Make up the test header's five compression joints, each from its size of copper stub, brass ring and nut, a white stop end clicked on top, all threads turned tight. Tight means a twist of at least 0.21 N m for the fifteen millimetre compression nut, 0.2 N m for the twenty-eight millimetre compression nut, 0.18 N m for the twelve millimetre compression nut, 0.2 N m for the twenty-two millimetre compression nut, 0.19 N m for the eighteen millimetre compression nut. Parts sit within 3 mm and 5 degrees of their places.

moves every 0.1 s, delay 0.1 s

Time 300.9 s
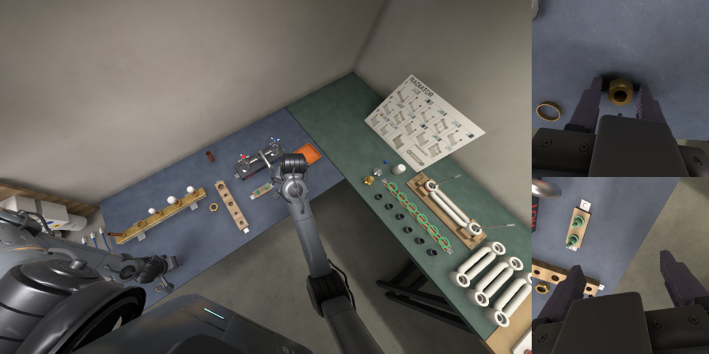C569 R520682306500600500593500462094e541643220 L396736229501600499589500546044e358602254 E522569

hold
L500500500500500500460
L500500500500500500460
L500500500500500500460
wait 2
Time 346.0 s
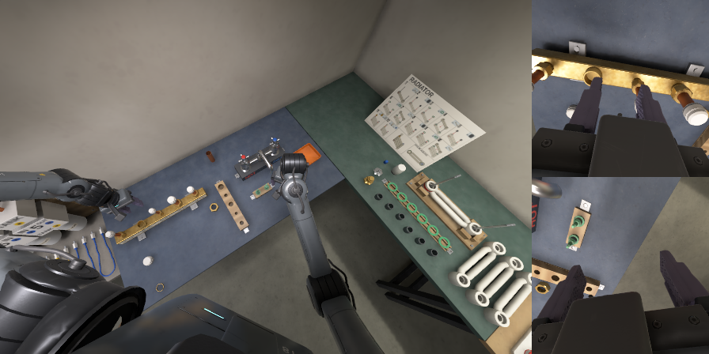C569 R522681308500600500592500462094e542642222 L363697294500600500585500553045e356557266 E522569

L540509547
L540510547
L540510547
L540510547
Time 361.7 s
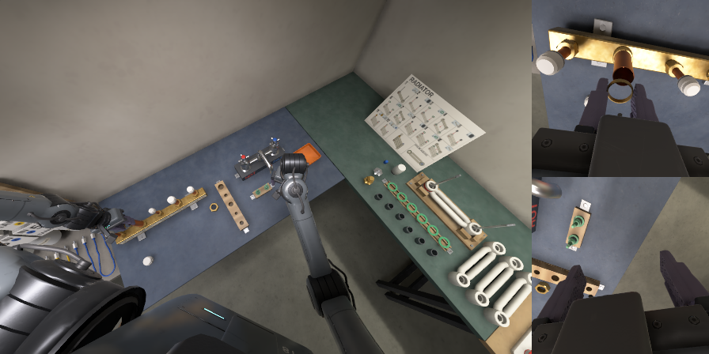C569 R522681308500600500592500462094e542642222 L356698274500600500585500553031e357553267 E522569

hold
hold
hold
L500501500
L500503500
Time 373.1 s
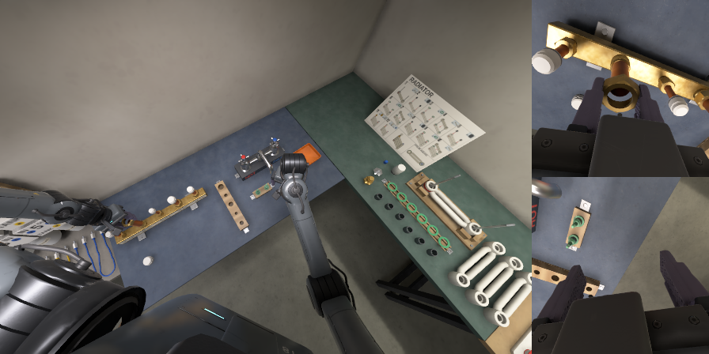C569 R520682307500600500593500462094e541643220 L354701274500600500573500569040e355556265 E522569

L500506500
L500506500500499500500
L500505500
L500505500
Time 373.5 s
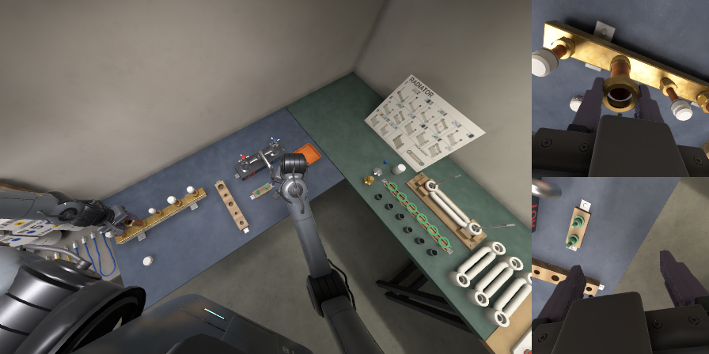C569 R520682306500600500593500462094e541643220 L354703274500600500572500569040e355558265 E522569

L500505500
L500504500
L500504501
L500504501
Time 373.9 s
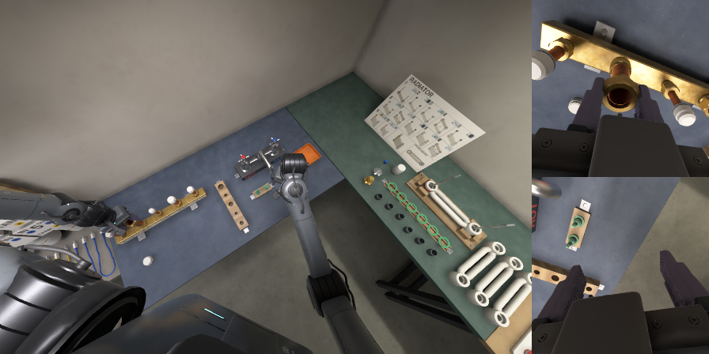C569 R520682307500600500593500462094e541643220 L354705274500600500572500569040e354560265 E522569

L500503500
L500503500
hold
hold
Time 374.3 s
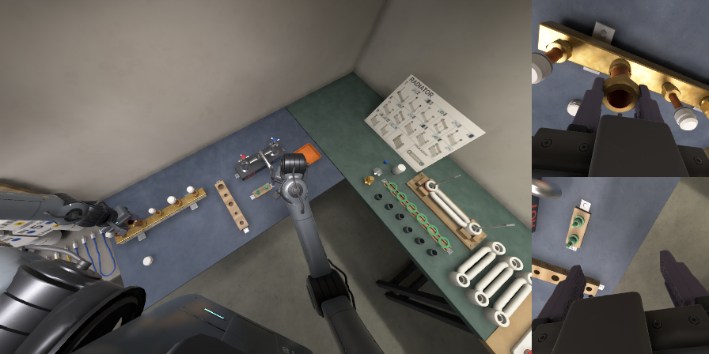C569 R520682307500600500593500462094e541643220 L354707274500600500572500569040e354562264 E522569

L500501500
L500507500
L500515500
L500521500
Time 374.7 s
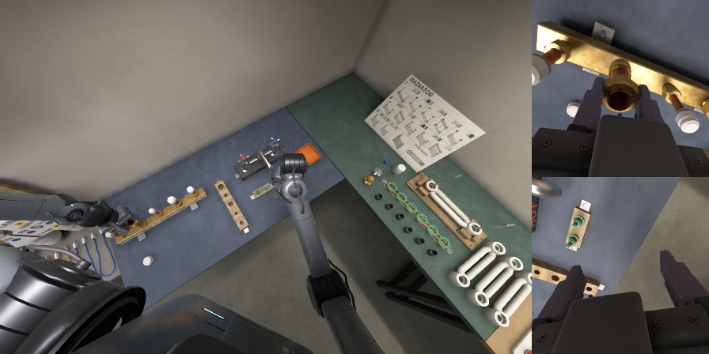C569 R520682307500600500593500462094e541643220 L354709274500600500572500569040e354564264 E522569

L500524499
L500520500
L500514500
L500506501
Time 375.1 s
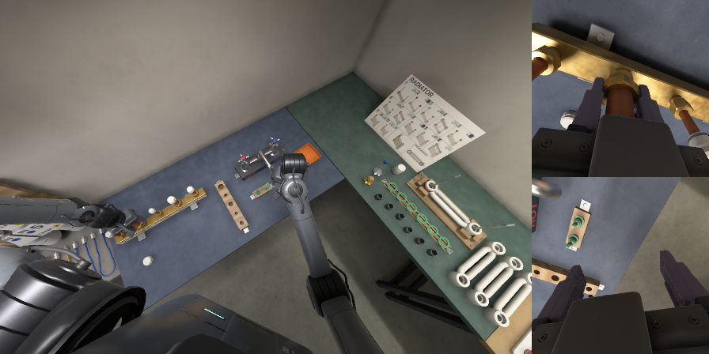C569 R520682306500600500593500462094e541643220 L354718274500600500572500569040e353573262 E522569

L500502500
hold
hold
L500501500500517500500
L500501500500534500500
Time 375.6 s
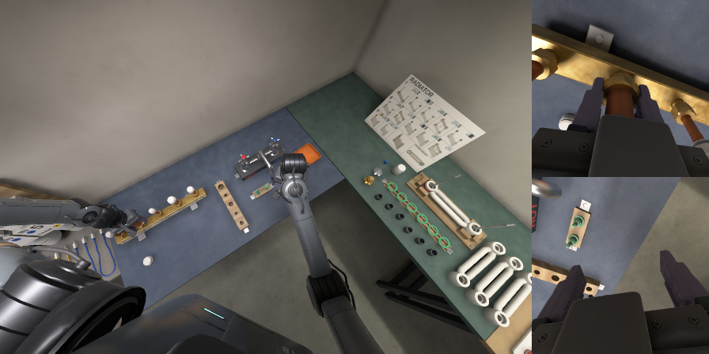C569 R520682307500600500593500462094e541643220 L354719274500600500572500569040e353575262 E522569

L500501500500546500500
L500501500500553500500
L500501500500556500500
L500501500500556500500
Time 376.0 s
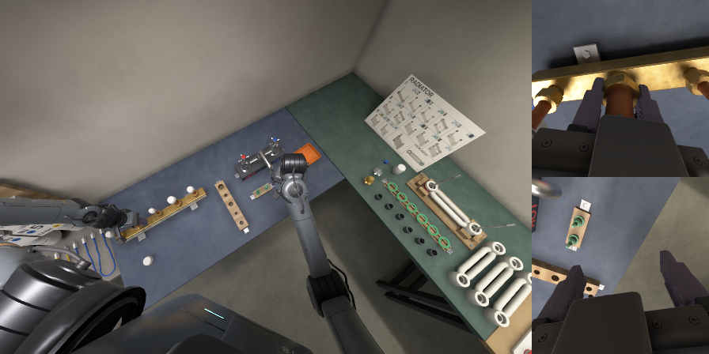C569 R520682307500600500593500462094e541643220 L354719274500600500599500512040e353575262 E522569

L500502500500557500500
L500502500500557500500
L500502500500557500500
L500502500500557500500
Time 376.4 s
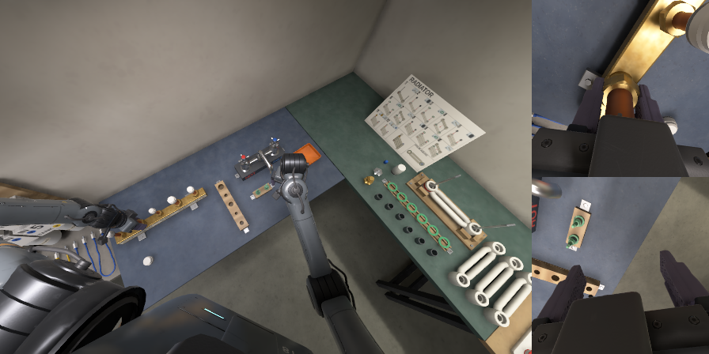C569 R520682307500600500593500462094e541643220 L354719274500600500575500434040e353575262 E522569

L500502500500557500500
L500501500500557500500
L500501500500556500500
L500501500500556500500
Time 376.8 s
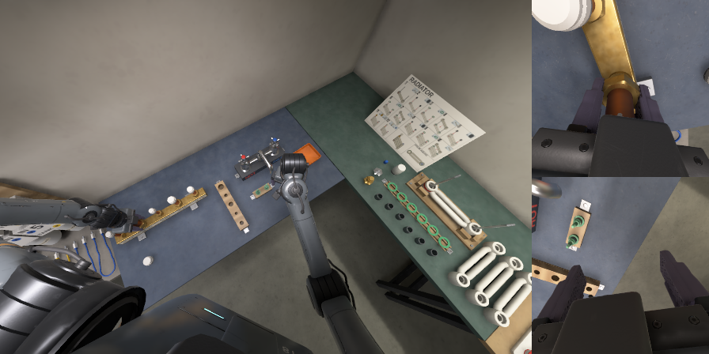C569 R520682307500600500593500462094e541643220 L354720274500600500499500400040e353575262 E522569

L500501500500557500500
L500501500500557500500
L500501500500557500500
L500502500500557500500
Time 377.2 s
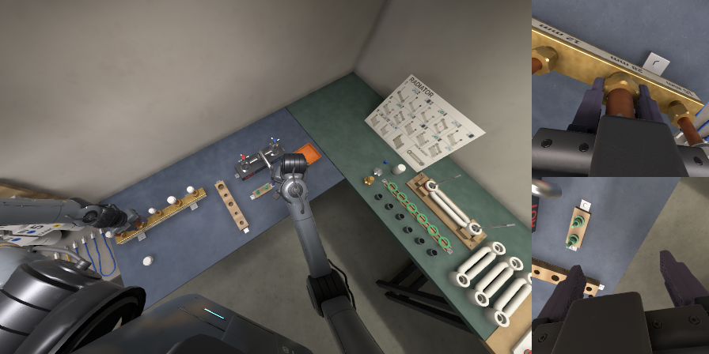C569 R520682307500600500593500462094e541643220 L354720274500600500424500435040e353575262 E522569

L500502500500557500500
L500501500500557500500
L500501500500557500500
L500501500500557500500
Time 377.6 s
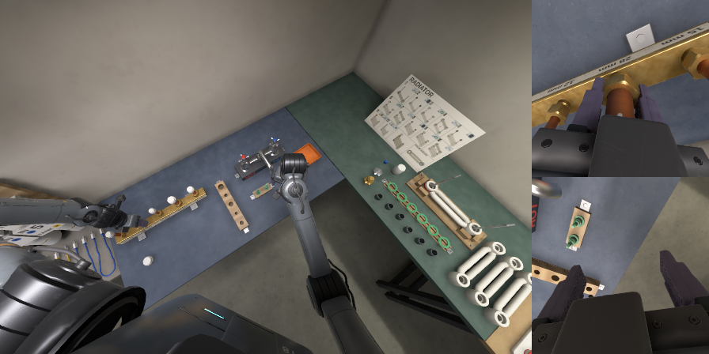C569 R520682307500600500593500462094e541643220 L354720274500600500401500514040e353575262 E522569

L500501500500556500500
L500501500500555500500
L500501500500548500500
L500501500500537500500
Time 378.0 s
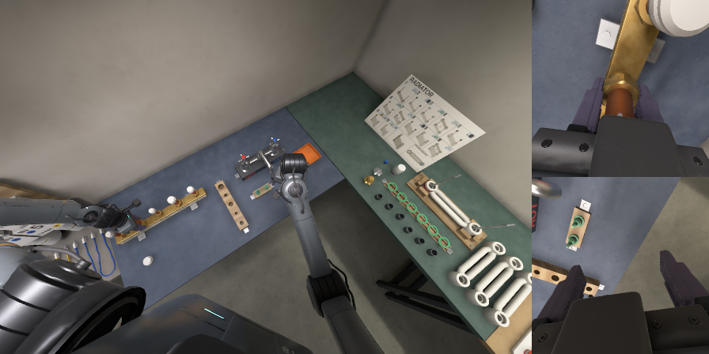C569 R520682307500600500593500462094e541643220 L354720274500600500444500583040e353575262 E522569

L500501500500521500500
hold
hold
L500500500
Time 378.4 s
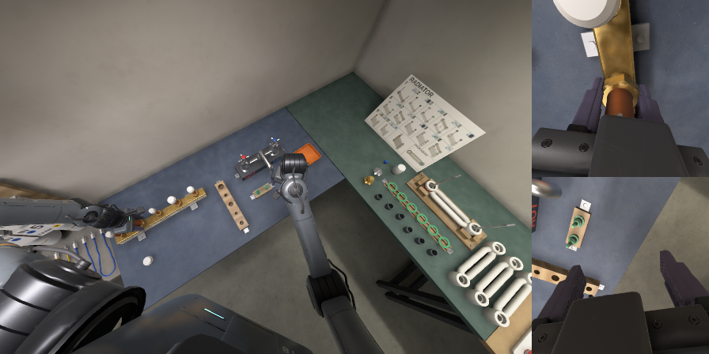C569 R520682307500600500593500462094e541643220 L354720274500600500476500597040e353575262 E522569

hold
hold
hold
L500500500500500500512
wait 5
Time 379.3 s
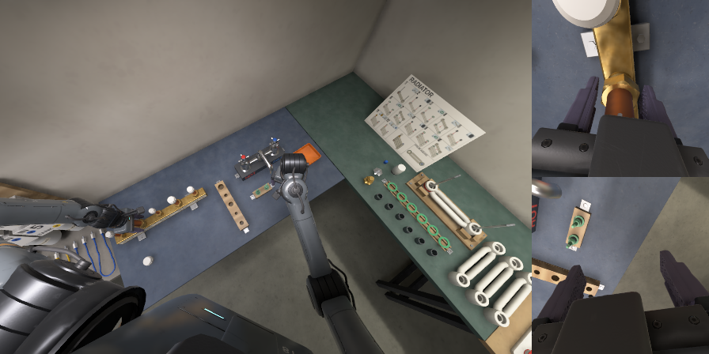C569 R520682307500600500593500462094e541643220 L354720274500600500476500597052e353575262 E522569

L500500500500499500500
L500501500500487500500
L500501500500471500500
L500501500500457500500
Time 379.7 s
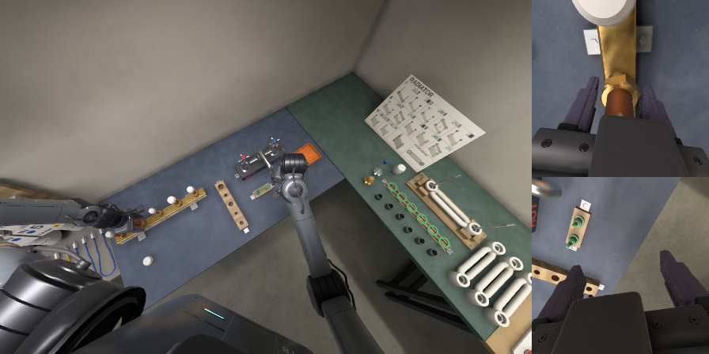C569 R520682307500600500593500462094e541643220 L354720274500600500462500593052e353575262 E522569

L500500500500448500500
L500500500500445500500
L500500500500444500500
L500500500500444500500
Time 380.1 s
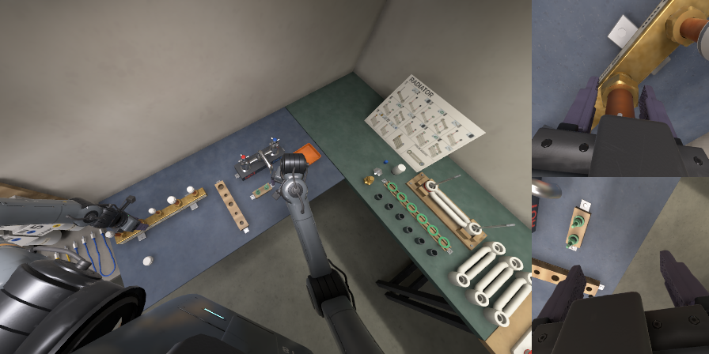C569 R520682307500600500593500462094e541643220 L354720274500600500408500539052e353576261 E522569

L500500500500444500500
L500500500500444500500
L500500500500444500500
L500500500500444500500
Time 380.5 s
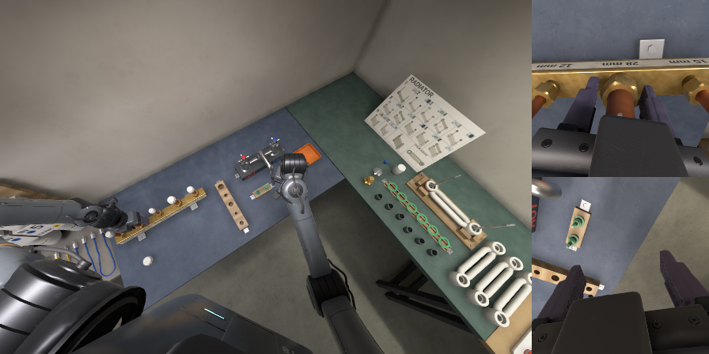C569 R520682307500600500593500462094e541643220 L354720274500600500410500457052e353576261 E522569

L500500500500445500500
L500500500500444500500
L500500500500444500500
L500500500500444500500
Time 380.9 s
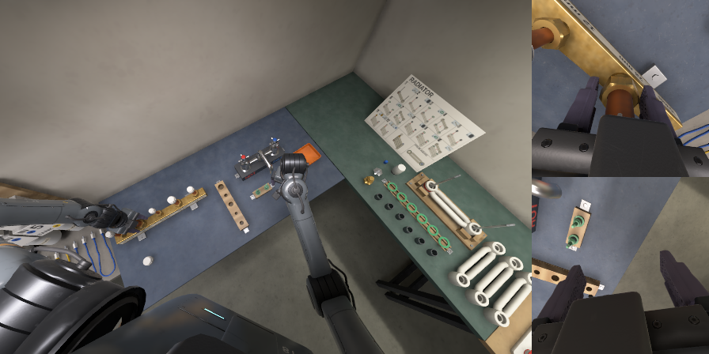C569 R520682307500600500593500462094e541643220 L354720274500600500473500404052e353576261 E522569

L500500500500444500500
L500500500500444500500
L500500500500444500500
L500500500500444500500
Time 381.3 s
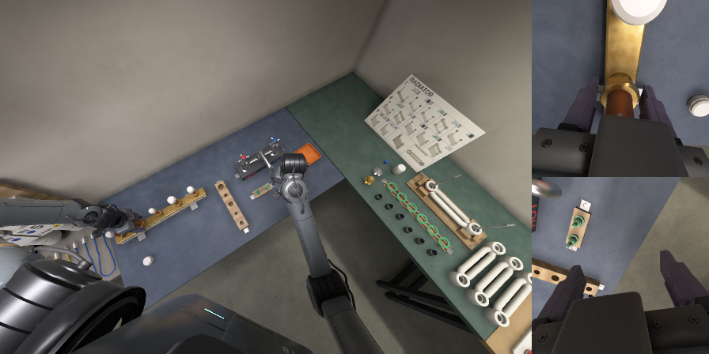C569 R520682307500600500593500462094e541643220 L354720274500600500555500416052e353576261 E522569

L500500500499444500500
L499500500499444500500
L500500500500444500500
L500500500500444500500
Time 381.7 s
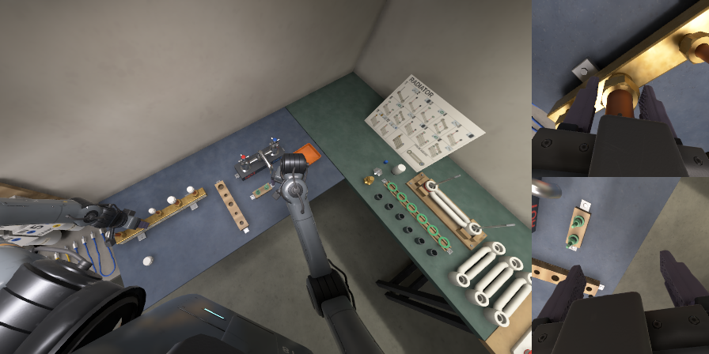C569 R520682307500600500593500462094e541643220 L354720274500600500599500486052e353576261 E522569

L500500500500445500500
L500500500500452500500
L500500500500461500460
L500500500500476500460
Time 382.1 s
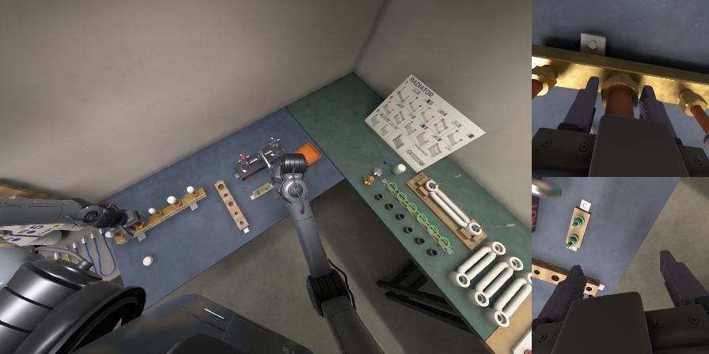C569 R520682307500600500593500462094e541643220 L354720274500600500581500558052e353576261 E522569

L500500500500492500460
L500500500500499500500
L500500500500500500460
L500500500500500500490
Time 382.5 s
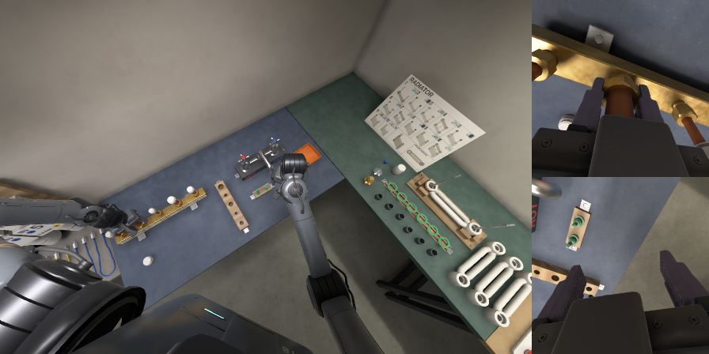C569 R520682307500600500593500462094e541643220 L354720274500600500572500569040e353576261 E522569

L500500500500500500490
L500500500500500500490
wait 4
L500500500500517500500
L500500500500534500500
L500500500500546500500
L500500500500553500500
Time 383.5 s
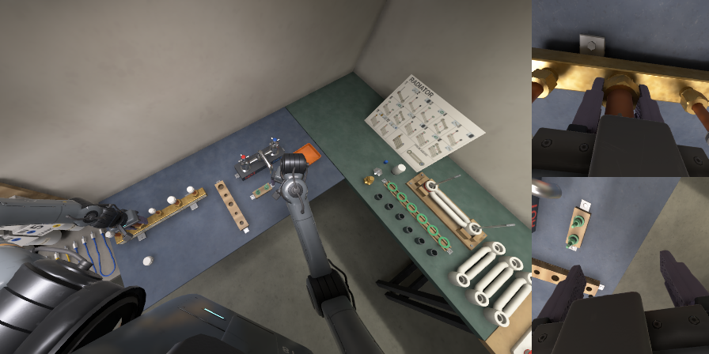C569 R520682307500600500593500462094e541643220 L354720274500600500591500541040e353576261 E522569

L500500500500556500500
L500500500500556500500
L500500500500556500500
L500500500500556500500
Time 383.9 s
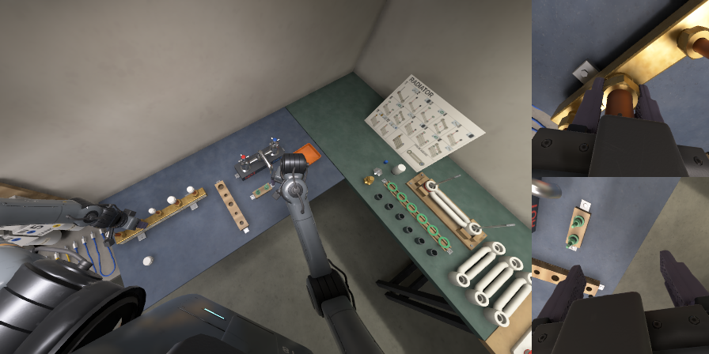C569 R520682307500600500593500462094e541643220 L354720274500600500591500460040e353576261 E522569

L500500500500556500500
L500500500500556500500
L500500500500556500500
L500500500500556500500
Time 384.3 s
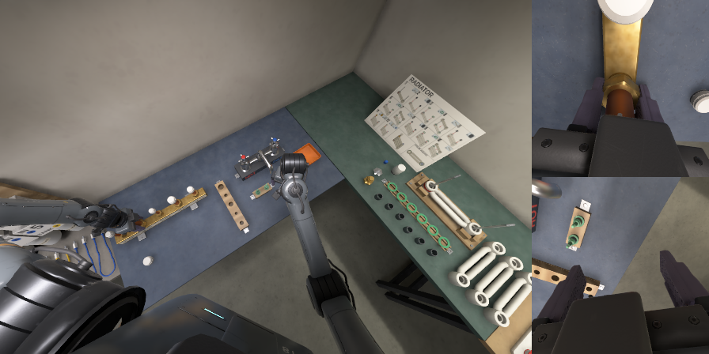C569 R520682307500600500593500462094e541643220 L354720274500600500530500405040e353576261 E522569

L500500500500556500500
L500500500500556500500
L500500500500556500500
L500500500500556500500
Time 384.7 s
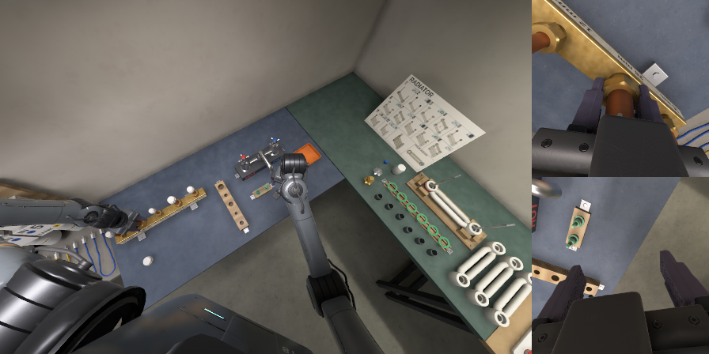C569 R520682307500600500593500462094e541643220 L354720274500600500448500414040e353576261 E522569

L500500500500557500500
L500500500500556500500
L500500500500556500500
L500500500500556500500
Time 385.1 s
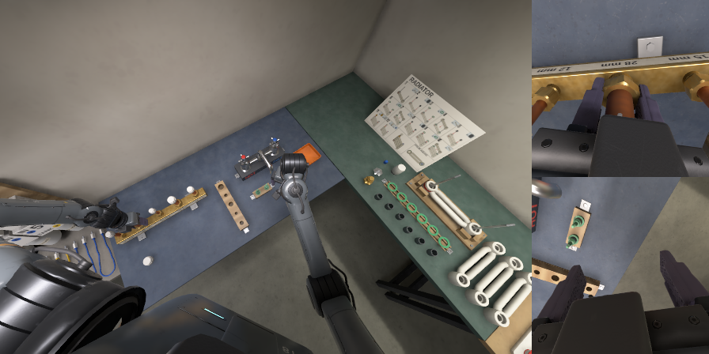C569 R520682307500600500593500462094e541643220 L354720274500600500402500483040e353576261 E522569

L500500500500556500500
L500500500500556500500
L500500500500556500500
L500500500500555500500
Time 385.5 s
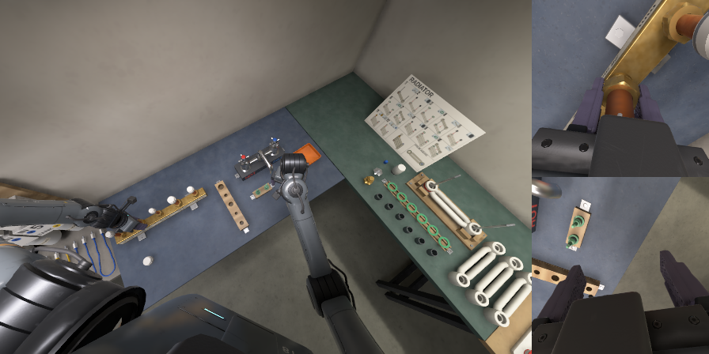C569 R520682307500600500593500462094e541643220 L354720274500600500422500563040e353576261 E522569

L500500500500547500500
L500500500500536500500
L500500500500520500500
hold
